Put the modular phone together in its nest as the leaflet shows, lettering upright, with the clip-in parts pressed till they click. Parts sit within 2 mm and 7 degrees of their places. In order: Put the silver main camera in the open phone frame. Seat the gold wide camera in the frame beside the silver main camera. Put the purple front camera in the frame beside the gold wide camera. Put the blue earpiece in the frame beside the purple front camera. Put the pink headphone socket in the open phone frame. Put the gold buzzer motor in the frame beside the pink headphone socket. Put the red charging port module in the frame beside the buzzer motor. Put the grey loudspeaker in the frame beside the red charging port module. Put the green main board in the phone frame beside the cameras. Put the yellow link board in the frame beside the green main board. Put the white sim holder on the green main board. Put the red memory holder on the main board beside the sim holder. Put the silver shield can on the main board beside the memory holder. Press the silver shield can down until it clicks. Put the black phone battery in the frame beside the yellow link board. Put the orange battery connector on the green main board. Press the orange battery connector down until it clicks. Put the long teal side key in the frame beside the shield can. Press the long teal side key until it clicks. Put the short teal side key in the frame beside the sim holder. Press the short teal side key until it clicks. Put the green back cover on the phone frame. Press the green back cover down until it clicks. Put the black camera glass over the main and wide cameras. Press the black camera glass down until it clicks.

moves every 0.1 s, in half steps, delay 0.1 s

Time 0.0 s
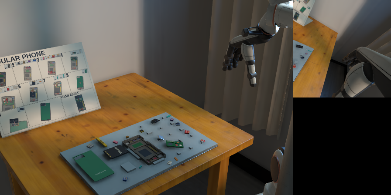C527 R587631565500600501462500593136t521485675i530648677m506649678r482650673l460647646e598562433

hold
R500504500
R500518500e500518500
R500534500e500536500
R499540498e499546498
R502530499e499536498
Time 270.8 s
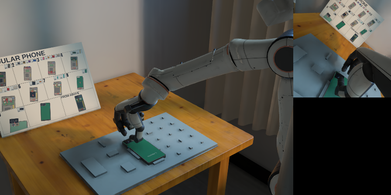C527 R483680530500600501436499577011t524544655i525589656m509562606r486557594l469555585e585572455

R502506499
R502504501
hold
hold
hold
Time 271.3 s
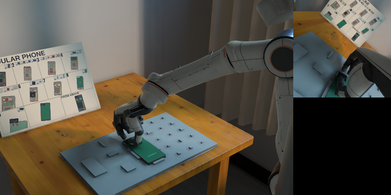C527 R482683530500600501436499577011t524544655i525589656m509562606r486557594l469555585e583572456

Rt500505500i500495500
hold
Rt500501500i501495500
Rt500500499i500499499
R502500499t500502498i500497498m500500499r500500499l501500499
Rt501505497i501495497m500499495r500500496l501501496
Rt501508497i501493497
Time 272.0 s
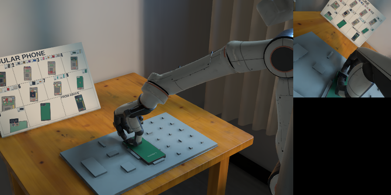C527 R482683530500600501436499577008t524545654i525586656m509562605r486557593l470556584e583572456

Rm500500495r500500496l501501496
Rm500500495r500500496l501501496
Rr500500496
R502498499m500500496r500501496l500501497
Rm500500496r500501496l500501497
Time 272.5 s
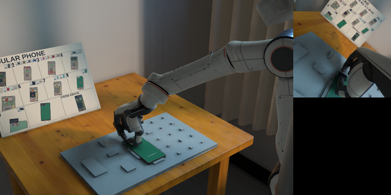C527 R482683530500600501436499577007t524545655i525586657m509561597r486557586l470557578e584572456

Rm500500496r500501496l500501497
Rm500500496r499501496l500501497
Rm500501497l500501497
Rm500501497r499502498
Rm500502498
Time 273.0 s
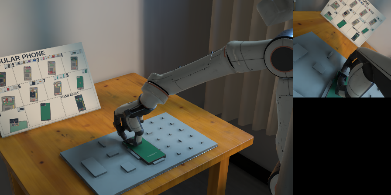C527 R482683530500600501436499577008t524545655i525586657m509562591r486558581l469559573e584572456

Rr500502499
Ri502492496r500502499
hold
Rl499500500
Ri501492497
hold
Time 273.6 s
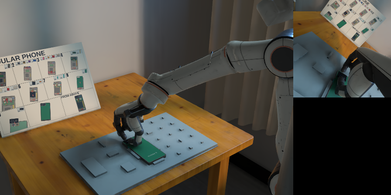C527 R482683530500600501436499577008t525545655i526586657m509564589r486561579l468559572e584572456

Rl501500500
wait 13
Rr501500500
Rt501508497
hold
hold
Rr499500499
hold
hold
hold
hold
hold
hold
hold
hold
Ri501492496
R502498499500504500500
R502498499500506500500
R502498499501508502500
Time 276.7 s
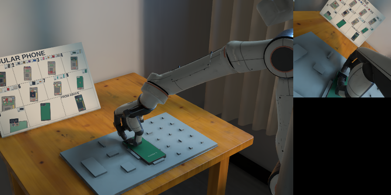C527 R482683530500600501437499578008t524545655i525585656m509564589r486561579l468559572e583572455

R502498499501510502500t501508497
R501498502500510500500t501508497i500498500
R499498502500508500500i500498500
R499498502500506500500t501508497
R499498502500504500500
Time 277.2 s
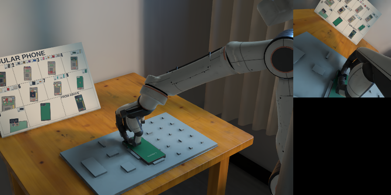C527 R483683530500600501444499583001t524548654i527577653m509564589r486561579l468559572e583572455

hold
hold
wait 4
R501496502r499500500
R502496499t501504498i499503501m500500503r500499502l501499502
R500494500t501499500i499508503m500500506r500497509l501498504
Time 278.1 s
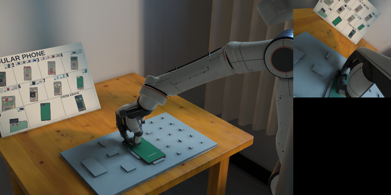C527 R483683530500600501445499583000t524549654i527576653m509564589r486561579l468559572e583572455

R501488502t500495501i498512503m500496511l501497510
R501482502t500494501i498510503m499498512r500498511l501498506
R502476499t500498501i499503501
R503468497t500495500i499504500m500502505r500499504l501500502
R506460492t500490501i499509499r500500502
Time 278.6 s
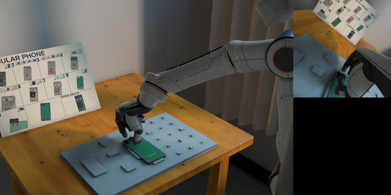C527 R483680530500600501445499583009t524545655i525589657m509561603r486557592l469556581e585572454

R513456486t498486503i498514503l500500503
R517456478t495485512i497516513
R521458473t497486518i498515521l500500502
R523458470t502491516
R525458470t502496509
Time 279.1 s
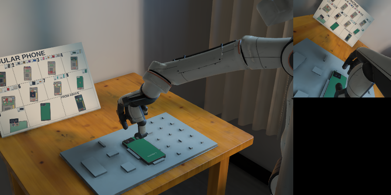C527 R486669525499600501445499584039t520526667i521610671m509562605r486557594l469556584e592570449

R525460472t501500503
R523462470
R523468470t500498500
R525476470
R525486470t499498500
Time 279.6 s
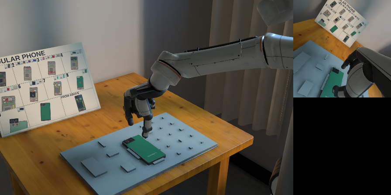C527 R492658517499600501445498584045t522522676i521613678m509562605r486557594l469556584e603570443

R519494474
R519498478
R514500483
R507500490
hold
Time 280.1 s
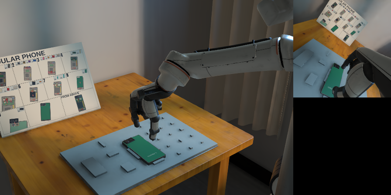C527 R497657511499600501445498584047t521520676i521613678m509562605r486557594l469556584e610571439

R502498499
hold
hold
hold
hold
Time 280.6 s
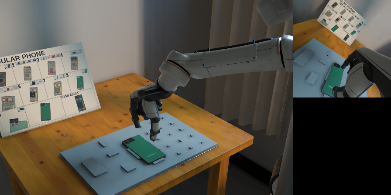C527 R497657510500600501445499584047t521520676i521613678m509562605r486557594l469556584e610571439

hold
hold
hold
hold
hold
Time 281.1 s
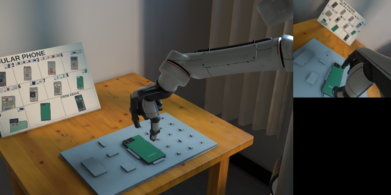C527 R497657510500600501445499584047t521520676i521613678m509562605r486557594l469556584e610571439

done
